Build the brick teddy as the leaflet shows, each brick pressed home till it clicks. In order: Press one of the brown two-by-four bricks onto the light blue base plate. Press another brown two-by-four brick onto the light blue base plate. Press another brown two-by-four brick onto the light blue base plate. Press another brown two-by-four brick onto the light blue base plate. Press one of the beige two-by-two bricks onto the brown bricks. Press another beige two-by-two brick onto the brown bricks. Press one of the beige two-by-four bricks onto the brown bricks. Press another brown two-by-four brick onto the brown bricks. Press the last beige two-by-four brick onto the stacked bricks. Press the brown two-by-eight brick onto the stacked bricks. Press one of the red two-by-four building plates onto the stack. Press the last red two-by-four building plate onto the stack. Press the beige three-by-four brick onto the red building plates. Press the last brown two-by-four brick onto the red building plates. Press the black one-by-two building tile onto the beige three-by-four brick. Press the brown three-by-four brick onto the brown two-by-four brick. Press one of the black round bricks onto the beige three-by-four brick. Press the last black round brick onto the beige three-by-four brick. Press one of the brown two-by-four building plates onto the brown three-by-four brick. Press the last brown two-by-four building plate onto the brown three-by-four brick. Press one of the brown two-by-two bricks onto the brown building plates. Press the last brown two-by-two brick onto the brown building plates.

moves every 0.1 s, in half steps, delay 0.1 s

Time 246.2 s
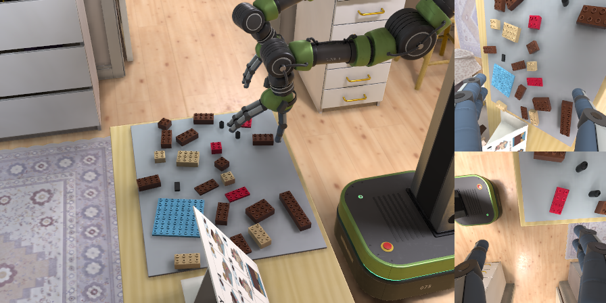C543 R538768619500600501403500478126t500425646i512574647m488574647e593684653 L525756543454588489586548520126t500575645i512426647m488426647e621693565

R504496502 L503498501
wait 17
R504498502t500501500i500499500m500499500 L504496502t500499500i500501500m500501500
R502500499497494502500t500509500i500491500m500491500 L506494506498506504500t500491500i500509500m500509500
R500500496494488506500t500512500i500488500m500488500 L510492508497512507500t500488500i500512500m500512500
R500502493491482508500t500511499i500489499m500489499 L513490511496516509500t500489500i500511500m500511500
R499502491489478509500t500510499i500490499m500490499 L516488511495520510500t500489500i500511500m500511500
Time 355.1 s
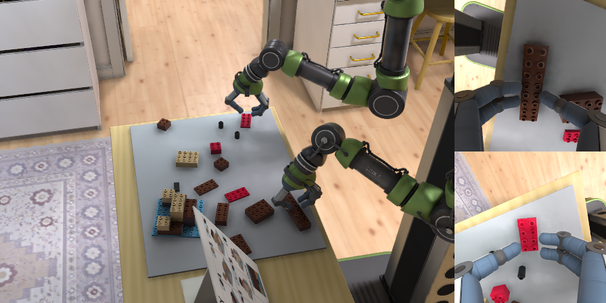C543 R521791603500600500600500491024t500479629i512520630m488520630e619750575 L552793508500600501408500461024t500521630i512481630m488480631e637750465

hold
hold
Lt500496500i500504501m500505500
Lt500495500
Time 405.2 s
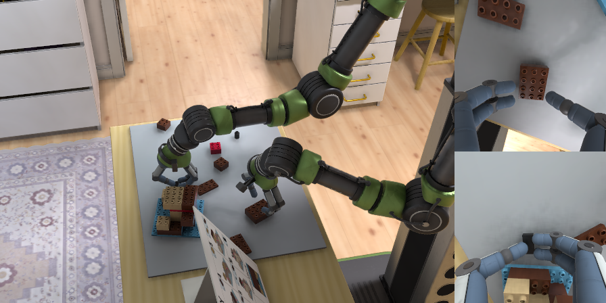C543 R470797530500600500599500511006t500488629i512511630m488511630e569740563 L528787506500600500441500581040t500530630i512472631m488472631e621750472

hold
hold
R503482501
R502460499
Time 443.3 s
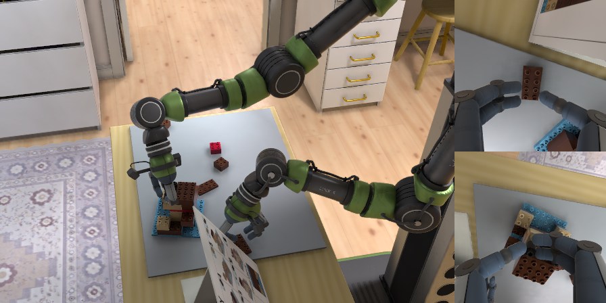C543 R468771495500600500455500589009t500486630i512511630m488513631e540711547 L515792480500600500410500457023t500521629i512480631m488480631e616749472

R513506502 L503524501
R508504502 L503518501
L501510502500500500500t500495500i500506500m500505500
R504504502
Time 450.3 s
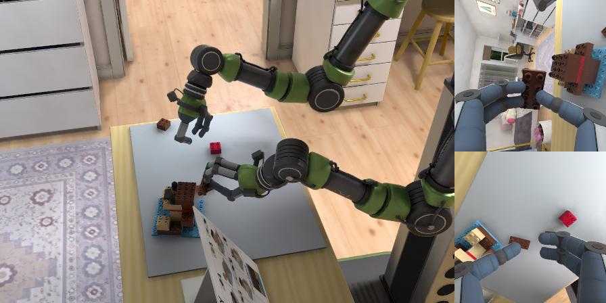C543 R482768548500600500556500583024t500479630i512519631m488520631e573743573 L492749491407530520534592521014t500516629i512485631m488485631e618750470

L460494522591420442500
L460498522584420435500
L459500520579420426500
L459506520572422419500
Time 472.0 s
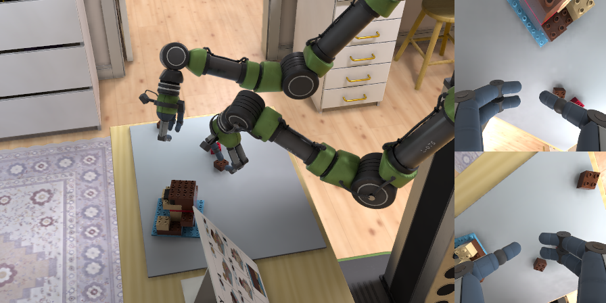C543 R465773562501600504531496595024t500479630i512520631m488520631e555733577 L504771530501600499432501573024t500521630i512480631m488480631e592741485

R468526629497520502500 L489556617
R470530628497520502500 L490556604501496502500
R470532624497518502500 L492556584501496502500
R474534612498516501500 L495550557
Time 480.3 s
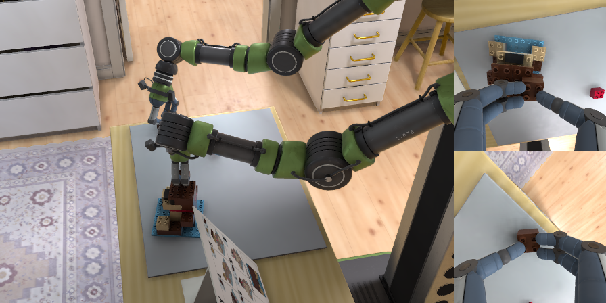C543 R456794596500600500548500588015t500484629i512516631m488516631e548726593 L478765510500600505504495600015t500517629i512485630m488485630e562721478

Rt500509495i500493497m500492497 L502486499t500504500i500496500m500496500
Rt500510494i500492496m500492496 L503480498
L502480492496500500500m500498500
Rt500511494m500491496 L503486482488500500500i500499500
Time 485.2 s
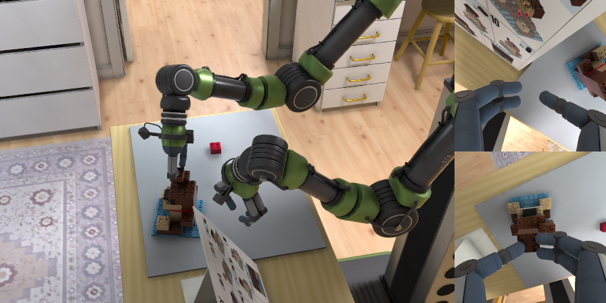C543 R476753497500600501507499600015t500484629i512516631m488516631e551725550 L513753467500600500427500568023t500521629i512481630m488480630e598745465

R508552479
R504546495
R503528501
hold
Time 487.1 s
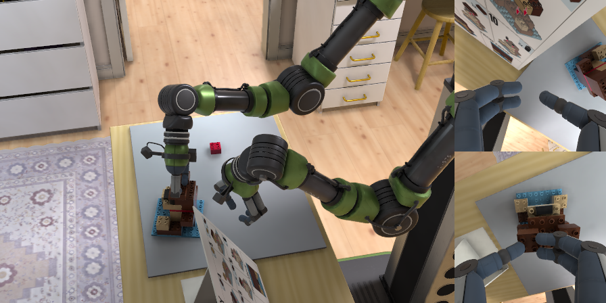C543 R477762495500600499505501600015t500484629i512516631m488516631e553726550 L513753468500600500427500568023t500521629i512481630m488480630e598745465

R504508502
R502508503
R501508502
R503508501498500501500
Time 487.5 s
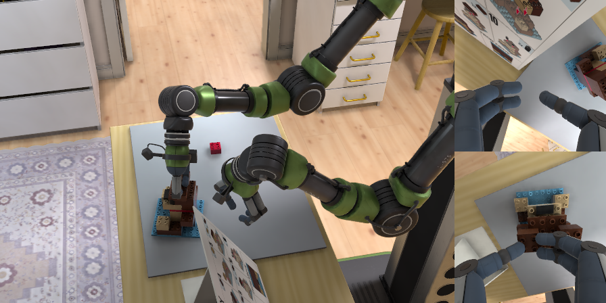C543 R477763495500600499505501600015t500484629i512516631m488516631e554727550 L513753468500600500427500568023t500521629i512481630m488480630e598745465

R503510501496500500500
R504508502
R502508503496500500500
R502506503496500500500t500511493i500492496m500492496
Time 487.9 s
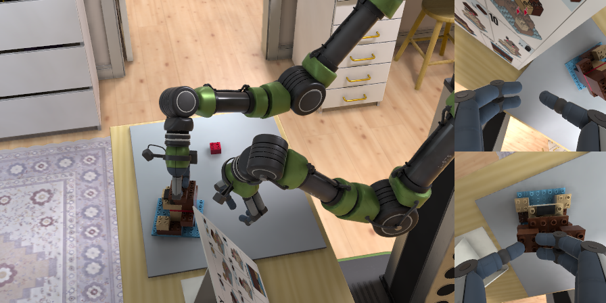C543 R477764495500600497505503600015t500484629i512515630m488515630e554728551 L513753468500600500427500568023t500521629i512481630m488480630e598745465

Rt500513493i500491496m500491496
Rt500513492
R503502501
hold
hold
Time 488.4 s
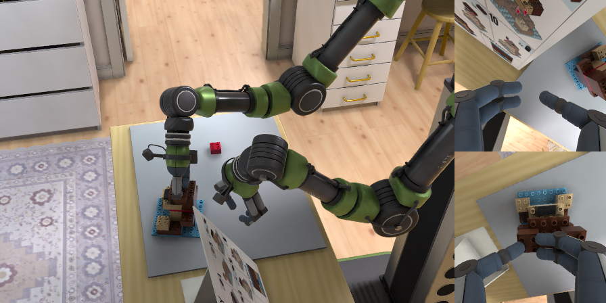C543 R477765495500600495505505600015t500483629i512515630m488515630e554728552 L513753468500600500427500568023t500521629i512481630m488480630e598745465

R503500501t500507496i500495498m500495498
R503498501t500499500i500499500m500499500
R503496501t500498500i500502500m500501500
R503492501t500497500i500503500m500503500
R503484501t500496500i500504500m500504500
R502478503502500499500i500503500m500504500
R503482512507500500500
R504490521513500499500
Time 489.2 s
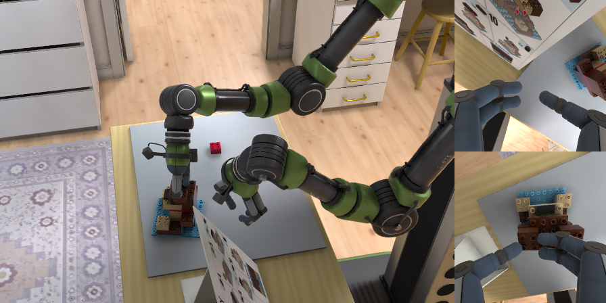C543 R477762495500600496505504600023t500479629i512519630m488519630e554727551 L513753468500600500427500568023t500521629i512481630m488480630e598745465

R503496528521500499500
R503496531521500499500
R504500526518500499500
R503502517512500500500
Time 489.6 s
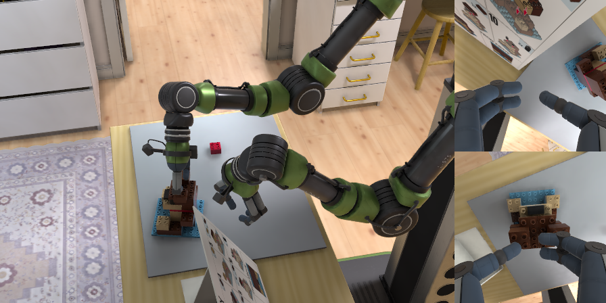C543 R477762499500600506505494600024t500479629i512519630m488520630e553727550 L513753468500600500427500568023t500521629i512481630m488480630e598745465

R503506510
R502508503
R502516503
R501522502
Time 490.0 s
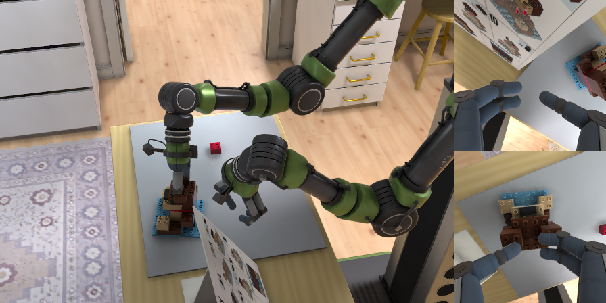C543 R477763501501600510505490599024t500479629i512519630m488520630e553727550 L513753468500600500427500568023t500521629i512481630m488480630e598745465

R503520501
R503514501
R502500503t500497503
R503486505
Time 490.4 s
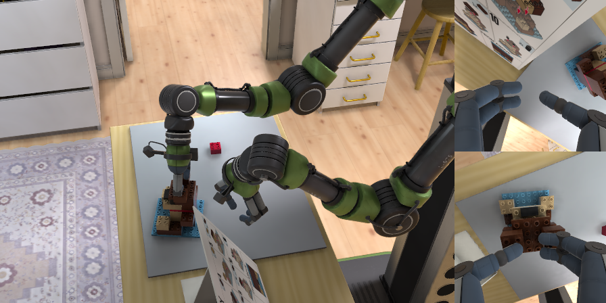C543 R477764500500600509505491599021t500482627i512519630m488520630e553727550 L513753468500600500427500568023t500521629i512481630m488480630e598745465

R503474505t500496504
R502468503t500496503
R503472501t500499500
Rt500501499
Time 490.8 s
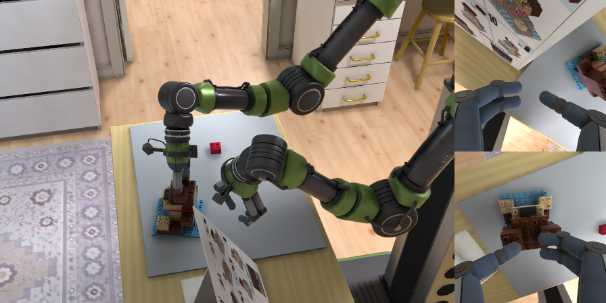C543 R477761501500600510505490599025t500478631i512519630m488520630e553726550 L513753468500600500427500568023t500521629i512481630m488480630e598745465

hold
hold
R501498502
hold
R503504501
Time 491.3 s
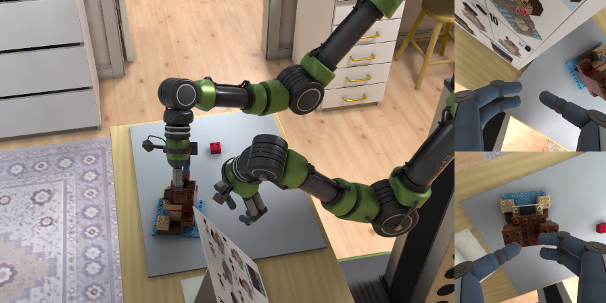C543 R477759501501600510505490599024t500479630i512519630m488520630e553726550 L513753468500600500427500568023t500521629i512481630m488480630e598745465

R502514499
R503522498
R502520499
R503520501
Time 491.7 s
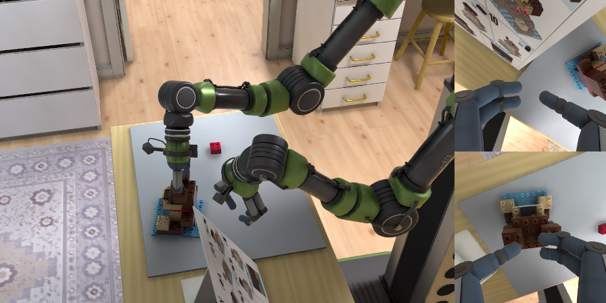C543 R477762501501600510505490599024t500479630i512519630m488520630e553726550 L513753468500600500427500568023t500521629i512481630m488480630e598745465

R503524501
R503524501
R504522502
R503510505t500498502
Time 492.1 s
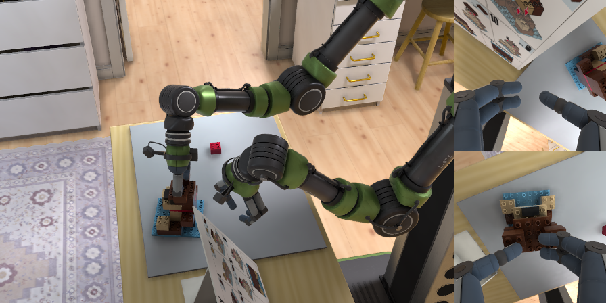C543 R477764500500600509505491599022t500481627i512519630m488520630e553727550 L513753468500600500427500568023t500521629i512481630m488480630e598745465

R502494508t500497503
R502480508
R504470507t500497503
R504468502
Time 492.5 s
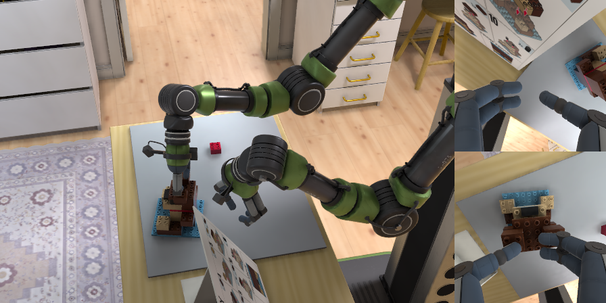C543 R477762501501600510505490599024t500478630i512519630m488520630e553726550 L513753468500600500427500568023t500521629i512481630m488480630e598745465

Rt500501500
R503488501t500501499
hold
hold
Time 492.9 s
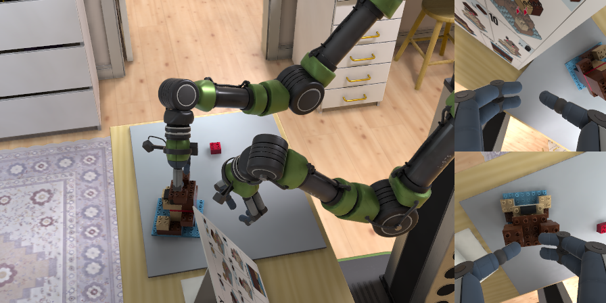C543 R477759501500600510505490599024t500479630i512519630m488520630e553726550 L513753468500600500427500568023t500521629i512481630m488480630e598745465

R501498502
R504498502
R516494511498504501500
R531490524497508499500
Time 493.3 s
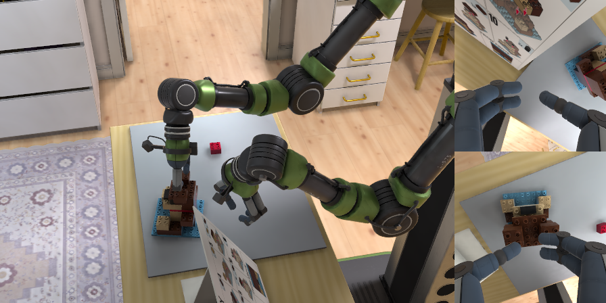C543 R478759501500600510505490599024t500479630i512519630m488520630e553726550 L513753468500600500427500568023t500521629i512481630m488480630e598745465

R554486542494514501500
R573482559491518501500
R586480569491522501500
R591478573491524501500
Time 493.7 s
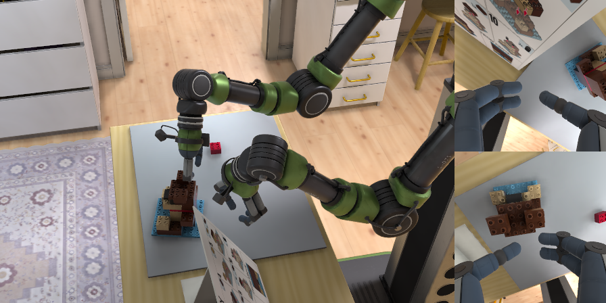C543 R487757509500600505514495599024t500479630i512519630m488520630e562735556 L513753468500600500427500568023t500521629i512481630m488480630e598745465

R585478568491524501500
R575482558493520500500
R556486543496514500500
R539490530497510499500
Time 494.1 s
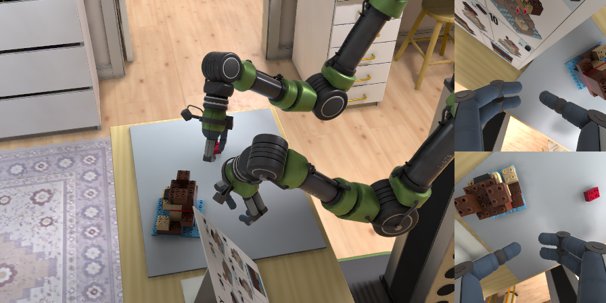C543 R500754519500600501526500596024t500479630i512519630m488520630e574742563 L513753468500600500427500568023t500521629i512481630m488480630e598745465

R522494517
hold
hold
R503498501
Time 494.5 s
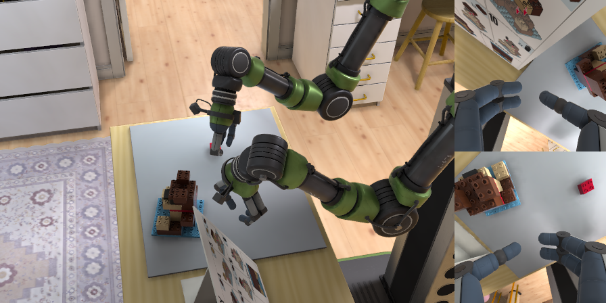C543 R503753521500600500529500596024t500479630i512519630m488520630e576743565 L513753468500600500427500568023t500521629i512481630m488480630e598745465

hold
hold
hold
hold
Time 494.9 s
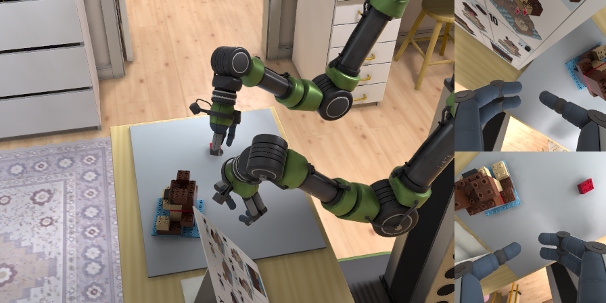C543 R503753521500600500529500596024t500479630i512519630m488520630e576743565 L513753468500600500427500568023t500521629i512481630m488480630e598745465

hold
hold
hold
hold
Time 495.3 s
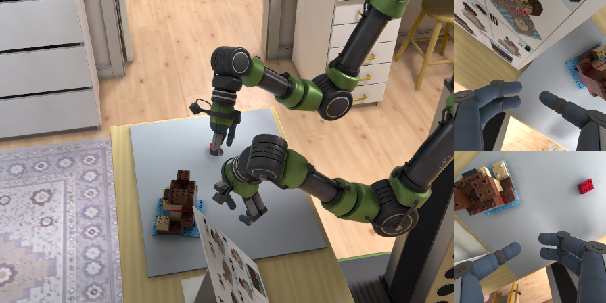C543 R503753521500600500529500596024t500479630i512519630m488520630e576743565 L513753468500600500427500568023t500521629i512481630m488480630e598745465

done
